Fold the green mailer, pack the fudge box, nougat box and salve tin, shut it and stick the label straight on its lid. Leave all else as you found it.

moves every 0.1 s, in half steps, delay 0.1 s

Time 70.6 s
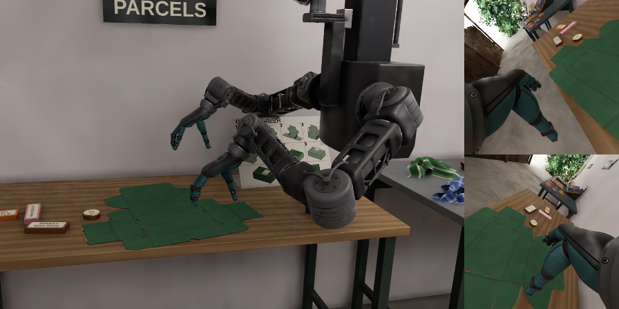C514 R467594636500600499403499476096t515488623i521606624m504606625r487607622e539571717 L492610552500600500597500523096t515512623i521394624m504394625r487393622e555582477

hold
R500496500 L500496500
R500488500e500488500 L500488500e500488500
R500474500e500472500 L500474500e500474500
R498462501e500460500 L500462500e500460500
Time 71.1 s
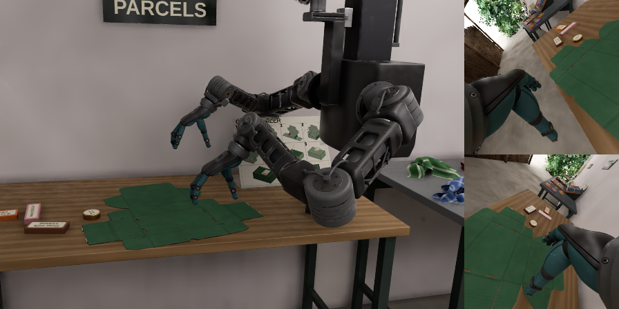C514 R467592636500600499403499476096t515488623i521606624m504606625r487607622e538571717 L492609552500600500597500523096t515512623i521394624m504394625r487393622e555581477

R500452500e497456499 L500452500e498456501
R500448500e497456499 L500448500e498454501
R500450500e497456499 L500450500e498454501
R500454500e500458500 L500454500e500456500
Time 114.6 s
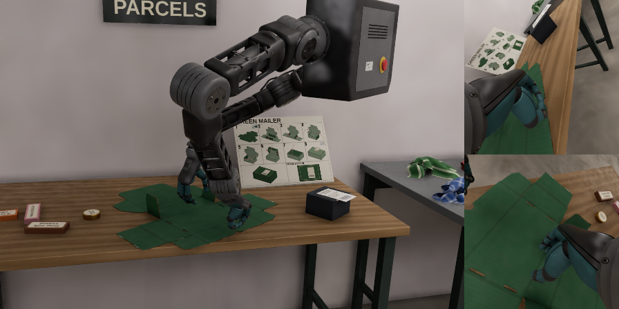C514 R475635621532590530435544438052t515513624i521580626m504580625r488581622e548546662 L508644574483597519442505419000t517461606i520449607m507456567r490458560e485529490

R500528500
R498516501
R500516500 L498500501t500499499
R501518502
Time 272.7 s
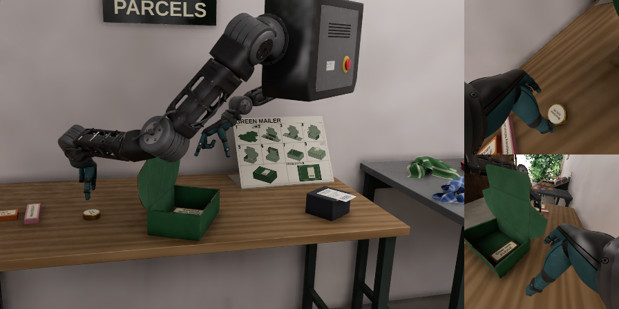C514 R484604652501591458401496490071t515488623i515605624m506544574r490540566e584530714 L388628605500600500510500400053t515500625i515407626m507457574r490459566e459564531

L500576500t500496500i500503500
L500556500
L500538500t500496500i500503500
L500520500t500496500i500503500
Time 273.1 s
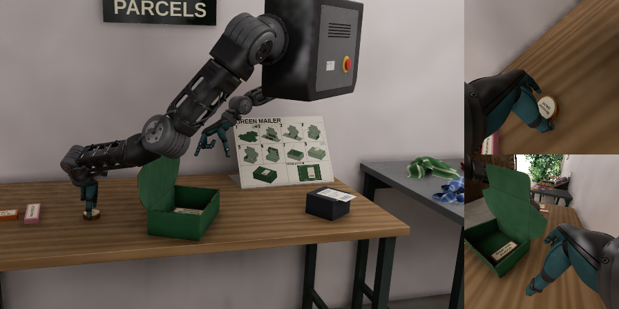C514 R484604652500591458401496490071t515488623i515605624m506544574r490540566e584530714 L388643606500600501510501400048t515496625i515409626m507457574r490459566e459565538

Lt500496500i500503500
L500500500t500496500i500503500
Lt500496500i500503500
Li500503500
Lt500497500i500503500
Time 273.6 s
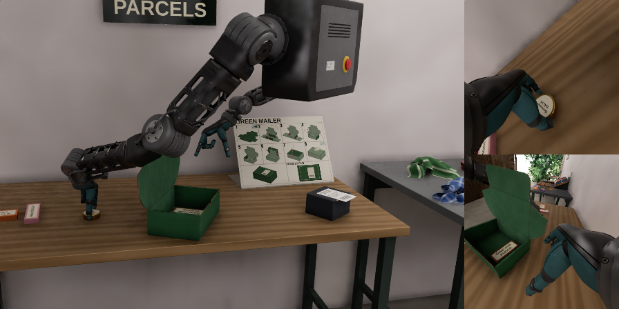C514 R484604652500591458401496490071t515488623i515605624m506544574r490540566e584530714 L388644606500600500510500400041t515491625i515414626m507457574r490459566e459564540

Lt500497500i500503500
Lt500497500i500503500
Lt500497500i500504500
Lt500497500i500504500
Lt500497500i500504500
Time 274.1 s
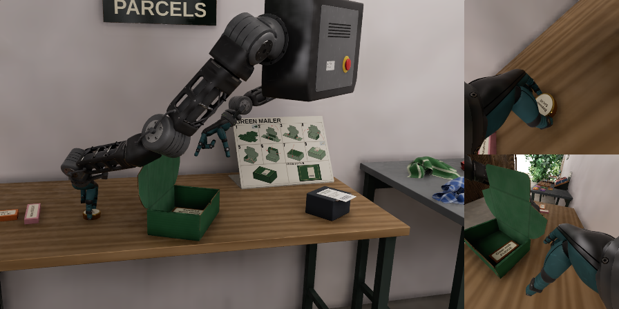C514 R484604652500591458401496490071t515488623i515605624m506544574r490540566e584530714 L388644606500600500510500400035t515488625i515418626m507457574r490459566e459564540

hold
Lt501490499i501510499m500500498r500500498
Lt501482497i502518497m500500497r500500497
Lt501480497i502519497m500500497
Lt501478496i502521496m500500497r500500497
L500488500m500500497r500500497
L500466500m500500497
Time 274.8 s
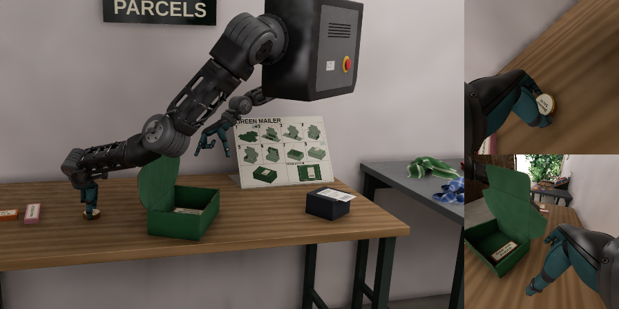C514 R484604652500591458401496490071t515488623i515605624m506544574r490540566e584530714 L388644606500600500510500400032t515486624i516421625m507457570r490459562e459564540

L500442500m500500497r500499497
L498424501
L500434500m500500497r500499497
L500464500
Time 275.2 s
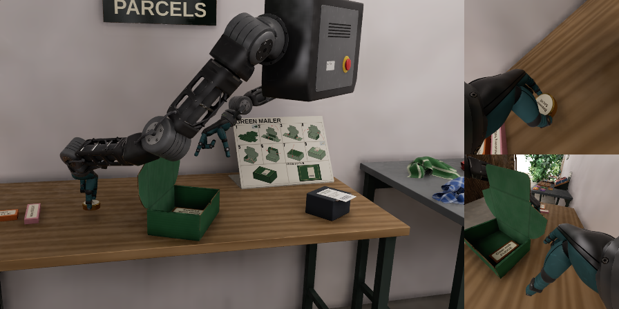C514 R484604652501591458401496490071t515488623i515605624m506544574r490540566e584530714 L388634606500600500510500400032t515486624i516421625m507457567r490459559e460565534

L502492499
Lm500499498r500499499
hold
hold
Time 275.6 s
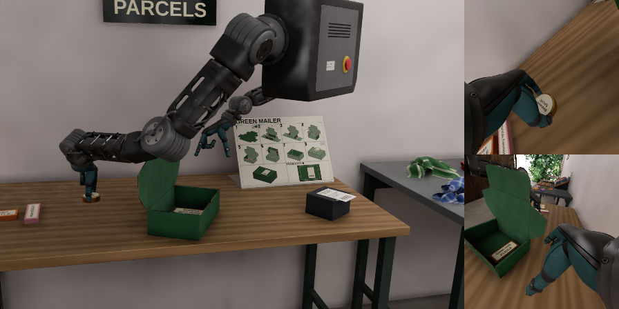C514 R484604652501591458401496490071t515488623i515605624m506544574r490540566e584530714 L388629605500600500510500400032t515486624i516421625m507457565r490458557e460565532

hold
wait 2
L499458485
L499422466500498500500
L496426432500494500500
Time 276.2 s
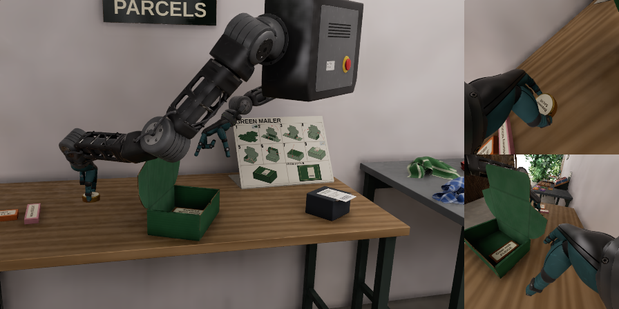C514 R484604652501591458401496490071t515488623i515605624m506544574r490540566e584530714 L388627605500600500510500400032t515486624i516421625m507456563r490457556e460565531

L501458407499492498500
L502480392499492498500
L503490389500492500500
L507496388502492499500e537498427
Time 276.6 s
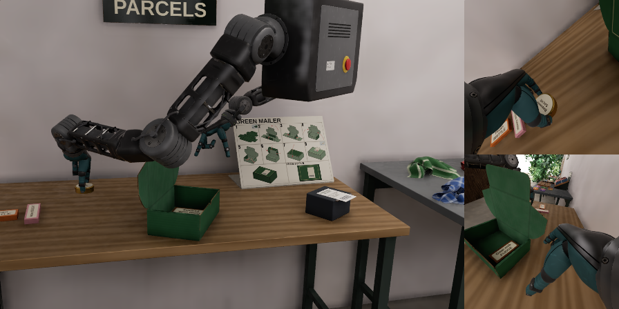C514 R484604652501591458401496490071t515488623i515605624m506544574r490540566e584530714 L388616587500600500515500401032t515486624i516421625m507456563r490457556e463564515

L516496389502492499500
L531498395499490498500
L545496401497490499500
L564498413500490500500
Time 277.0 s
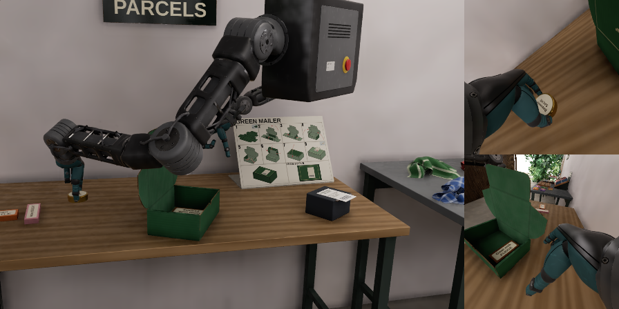C514 R484604652500591458401496490071t515488623i515605624m506544574r490540566e584530714 L391615565500600501521501402032t515486624i516421625m507456563r490457556e472563499

L579500427500490500500
L595502443499490498500
L602500458499490498500e608496456
L607500467500490500500
